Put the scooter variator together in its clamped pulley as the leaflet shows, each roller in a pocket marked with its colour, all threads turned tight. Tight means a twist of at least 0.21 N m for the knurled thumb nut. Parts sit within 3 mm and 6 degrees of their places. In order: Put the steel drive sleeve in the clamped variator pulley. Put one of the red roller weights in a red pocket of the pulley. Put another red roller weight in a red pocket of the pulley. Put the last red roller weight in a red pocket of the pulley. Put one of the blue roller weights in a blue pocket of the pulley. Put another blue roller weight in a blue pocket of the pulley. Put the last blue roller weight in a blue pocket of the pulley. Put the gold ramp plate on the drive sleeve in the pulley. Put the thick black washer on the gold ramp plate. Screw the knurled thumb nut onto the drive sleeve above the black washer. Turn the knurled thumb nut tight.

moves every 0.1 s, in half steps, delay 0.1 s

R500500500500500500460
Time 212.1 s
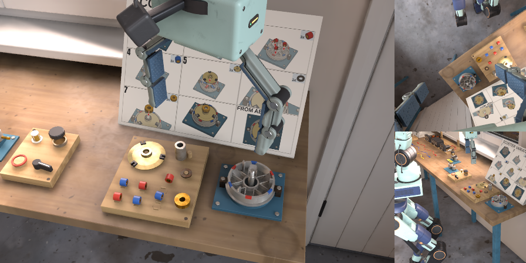C544 R502582336499600500416499554138e425499299

R496510514500498500460
R491528535500494500460
R486546558500492500460
R481558572500490500460
R479564582501488498460
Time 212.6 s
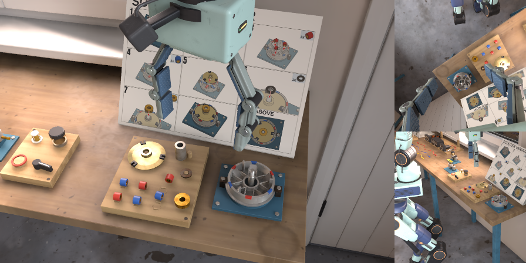C544 R500589345499600500414499551098e427499301

R479568587501488498460
R476568587503486499460
R476568587502486501500
R477570588500486500500
R477570588501486498500
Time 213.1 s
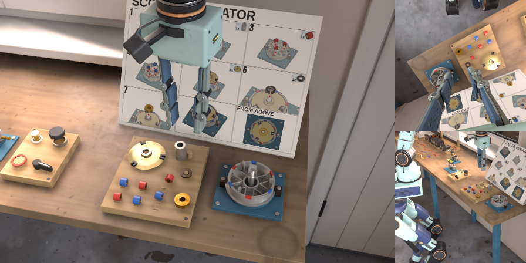C544 R494607368499600499408499540036e436503311

R477572585503486499500
R479572579503486499500
R484576564503488499500
R488576543503490499500
R496566521503490499500
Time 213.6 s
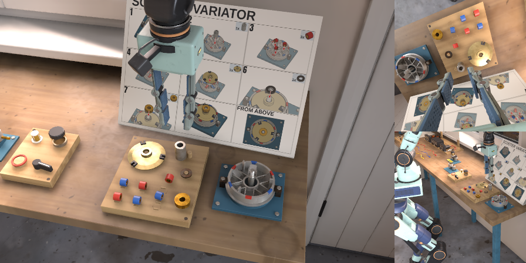C544 R489627388499600499404500528036e445511327

R497550508501490498500
R500530500501494498500
hold
R501502498
hold
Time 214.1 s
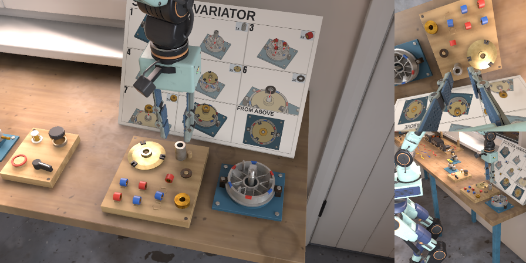C544 R488637390500600500403500523036e448515332

hold
R504510498
R508528496
R509540494500498500500
R505536496
R501524498
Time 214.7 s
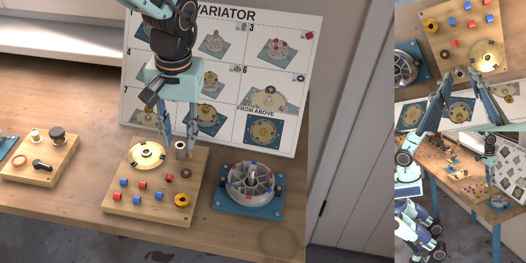C544 R490643389500600500402500522036e451517333

hold
hold
R500498500500500500479
hold
hold
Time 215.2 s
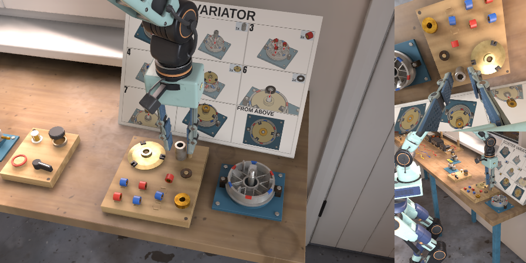C544 R490645389500600500402500522030e452518334

hold
hold
R502484501
R502458501500500500491
R512434493
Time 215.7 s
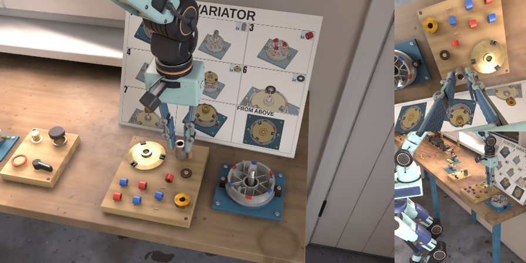C544 R490643389500600500402500522023e451518334

R531426482
R558442467
R581470453
R593492447
R595500448
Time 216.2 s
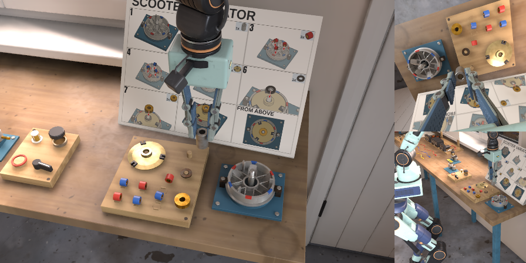C544 R506629380499600500402499522023e454515326

R588502450
R575502456
R556506465
R539510478
R522510488
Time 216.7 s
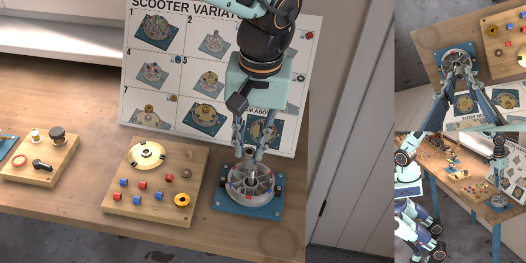C544 R524630370499600500402499522023e462519323

hold
hold
hold
R500500500
R499510502
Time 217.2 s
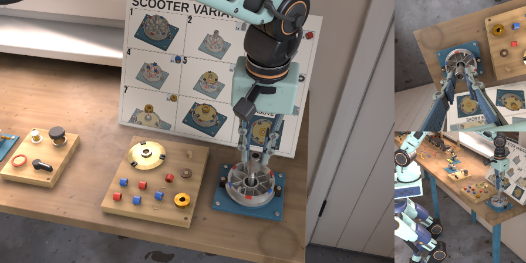C544 R526631369500600500402500522023e463520323

R498520503
R496530502
R497536501
R500542500
R500544500
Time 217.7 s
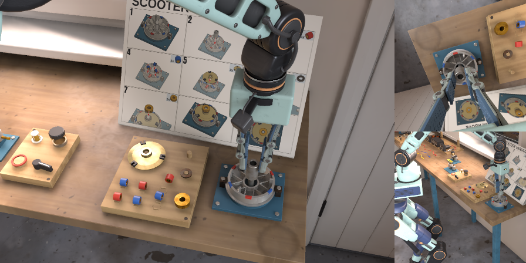C544 R525638370500600500402500522023e465522325

R500540500
R500532500
R497526501500502500500
R499518502
R499508502500500500500
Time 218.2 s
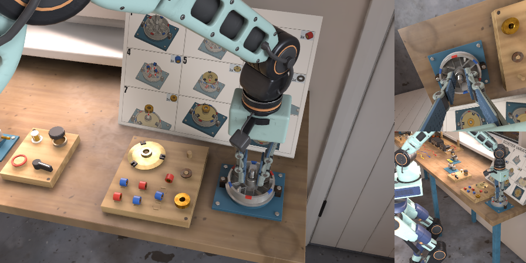C544 R525647369500600500403500523023e468526327

hold
hold
R499504502500500500510
R499504502500500500508
hold
hold
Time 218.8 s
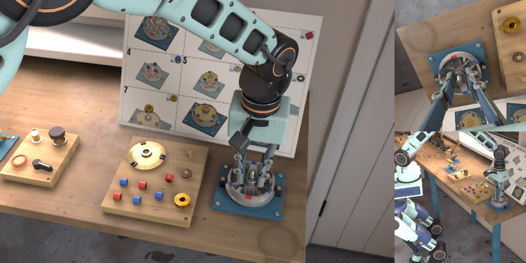C544 R525648370500600500403500523030e469527327

R501498498
hold
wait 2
R497468498500500500497
R487438498
R449438497
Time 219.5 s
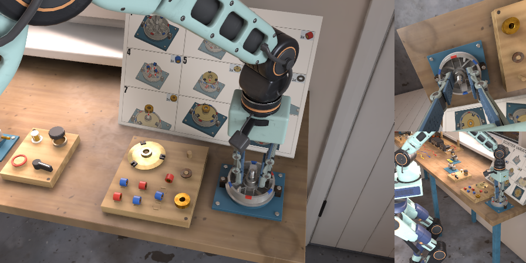C544 R525644369500600500403500523028e466523325

R407462496
R382484494500498500500
R376500492
R370508493
R372510494
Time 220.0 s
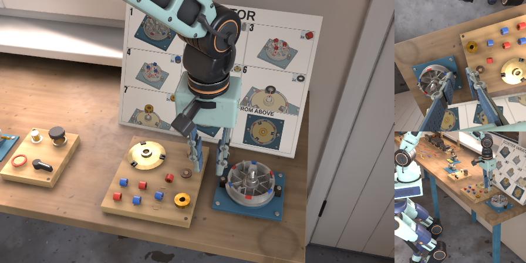C544 R501637368501600500402501522028e451512321

R385512493499498502500
R401516494
R433524496
R462530499
R486520500
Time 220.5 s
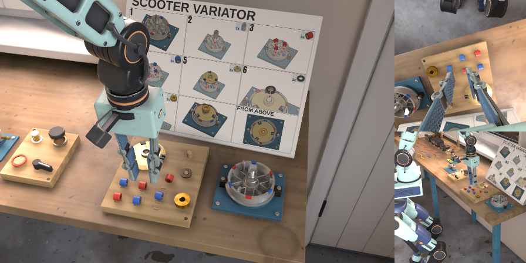C544 R473641366501600500402501521028e438506319

R496506499
hold
hold
R502514501499500502493
R502526501
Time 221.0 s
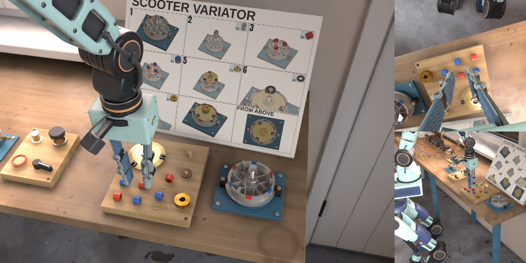C544 R471644366500600500402500521028e439506321

R502528501
R500520500
R498512499
hold
hold
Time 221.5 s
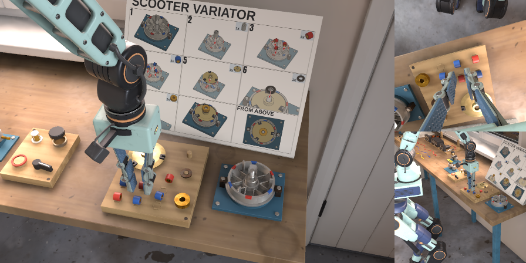C544 R471650366500600499402500521021e442509324

hold
R500500500500500500488
hold
hold
hold
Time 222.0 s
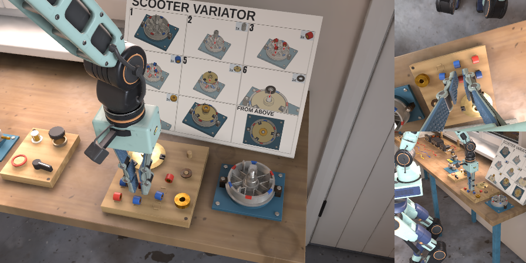C544 R471650366500600499402500521013e442509324

hold
R500500500500500500496
R502482501500496500504
R502450501498488499500
R522430503496476495500
R558432510494464494500
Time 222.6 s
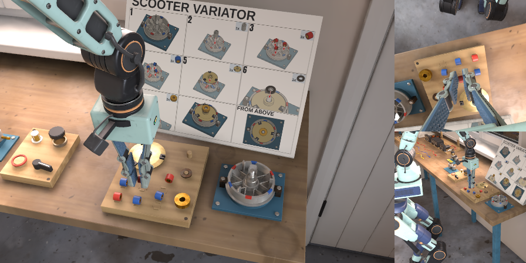C544 R472643366501600499401501515013e440507321

R592452518491452496500
R614478520489446495500
R624496522488442492500
R627504522488442492500
R618508521486442493500
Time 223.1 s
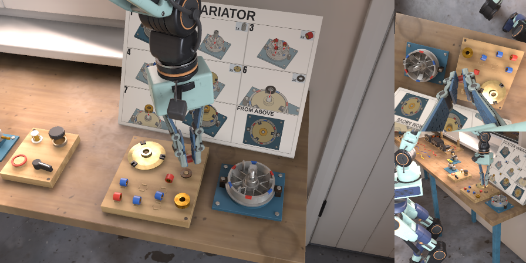C544 R498634371507599492405504468013e447510322

R609512517484444494500
R583522512486450496500
R550534504491456496500
R522530500493468496500
R506516499497484498500
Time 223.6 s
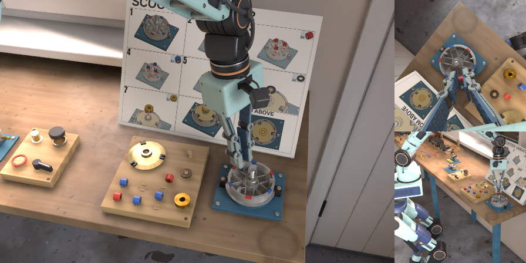C544 R520639374515598485430500429013e462522329

R500504500
hold
hold
R502514497
R506528494
R509530494
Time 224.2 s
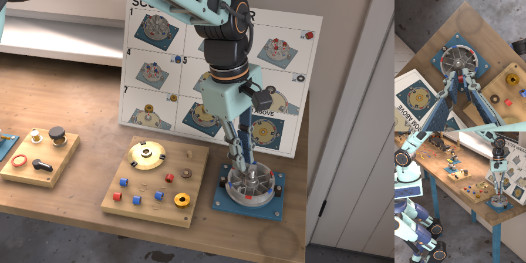C544 R521641374516597484433499426013e463523330

R506522494
hold
hold
hold
R500500500498500499510
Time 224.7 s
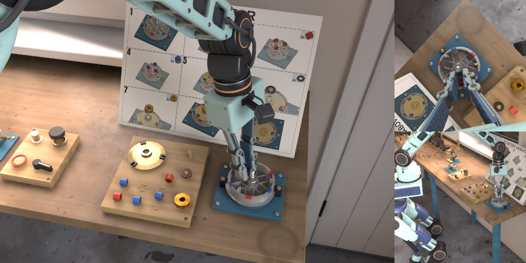C544 R522646373516597484433499426013e465526331

R500500500498500499504
hold
hold
hold
hold
R491472506502498501504
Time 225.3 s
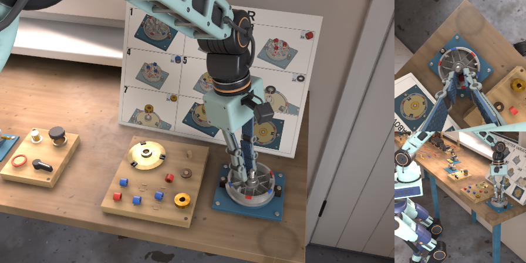C544 R522646373517597484433499426017e464526332

R475446509502494504500
R437452508502484508500
R403476505504474512500
R384494502506468513500
R380504500506466516500
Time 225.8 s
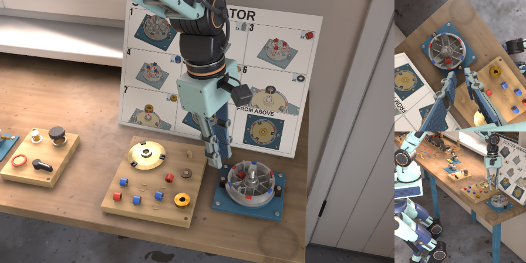C544 R506638374512599489444497417021e458518326

R392512500508464517500
R406516500509464516500
R436524498508470513500
R465530498507474512500
R487522501504484508500
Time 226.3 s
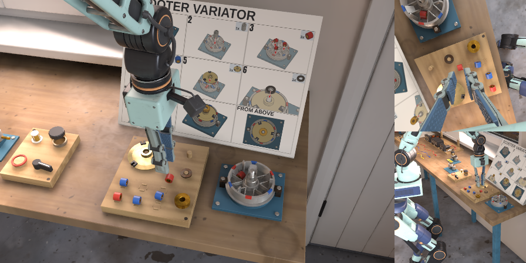C544 R483642374503600498472499404021e452511319

hold
hold
hold
R503514499
R503526499500502500500
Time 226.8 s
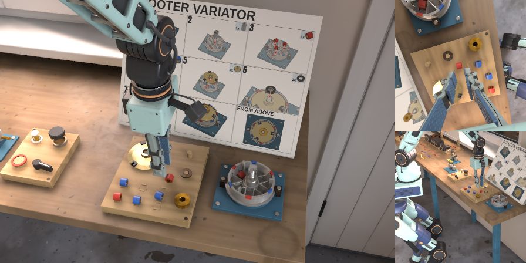C544 R482644374500600500477500403021e454512319

R501528498
R501520498
R501512498
hold
hold
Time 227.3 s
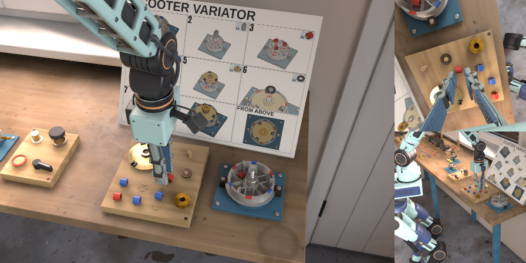C544 R482650374500600499476499403021e457515321

hold
R500500500499500502488
hold
hold
hold
R500486500501504498500
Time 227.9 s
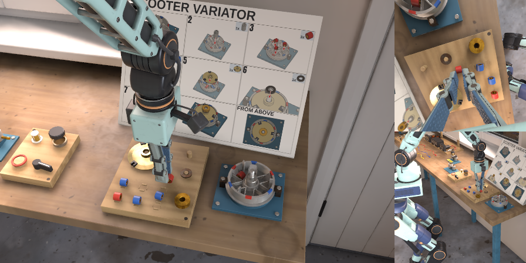C544 R482650374499600499476499403013e457515321

R500464500503510499496
R509442497503524499504
R525432491504542501500
R549442487509556501500
R574466479511566502500
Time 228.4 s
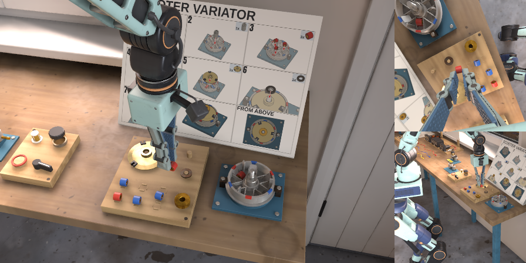C544 R486637373501600503454503411013e451510316

R591486474511570502500
R597498473509574504500
R596502475511574505500
R594502474513574506500
R585508477513572506500
